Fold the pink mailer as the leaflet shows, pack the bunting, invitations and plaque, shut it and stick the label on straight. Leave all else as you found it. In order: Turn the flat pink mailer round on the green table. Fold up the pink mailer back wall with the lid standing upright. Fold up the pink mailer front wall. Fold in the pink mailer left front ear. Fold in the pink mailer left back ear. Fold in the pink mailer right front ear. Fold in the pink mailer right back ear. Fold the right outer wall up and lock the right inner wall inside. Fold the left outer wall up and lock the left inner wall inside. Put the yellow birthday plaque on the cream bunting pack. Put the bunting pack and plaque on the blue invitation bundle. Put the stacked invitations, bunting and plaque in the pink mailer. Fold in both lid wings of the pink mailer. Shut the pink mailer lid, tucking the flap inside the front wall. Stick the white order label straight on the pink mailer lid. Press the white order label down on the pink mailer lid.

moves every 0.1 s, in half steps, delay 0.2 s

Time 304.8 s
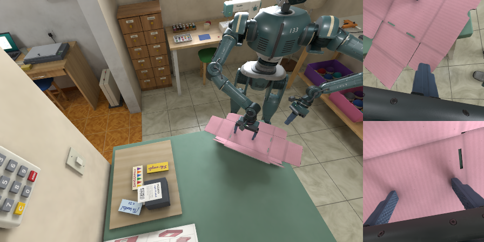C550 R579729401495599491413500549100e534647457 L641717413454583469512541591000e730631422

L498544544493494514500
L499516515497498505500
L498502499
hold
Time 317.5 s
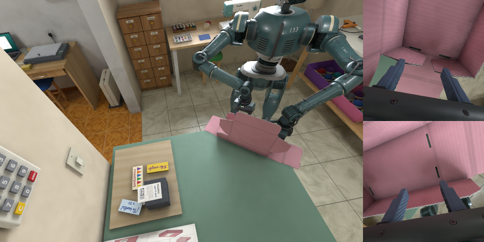C550 R574706418505598482421515560054e513637472 L613712379498600497549504587068e676622403

R466526589486526477464
R477562551492518485500
R485586508498508492500
R474570467e506516492
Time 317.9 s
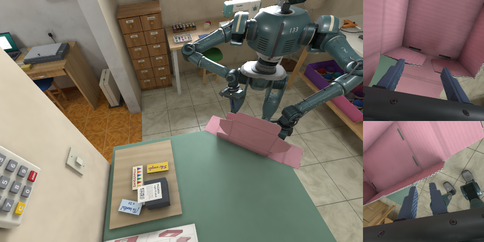C550 R567705437516594469438534570018e500638499 L613712379498600497549504587068e676622403

R460536444500500500500e504496481
R465508426
R484502419
R513498417
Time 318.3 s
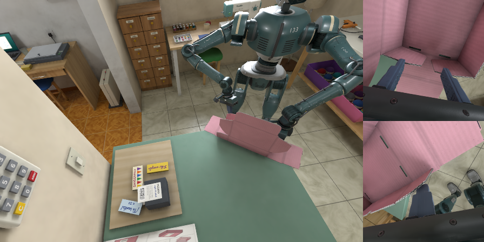C550 R560718433518593467441537572000e501641499 L612712379498600497549504587068e676622403

R532500422
R553500438
R568502457
R578504481
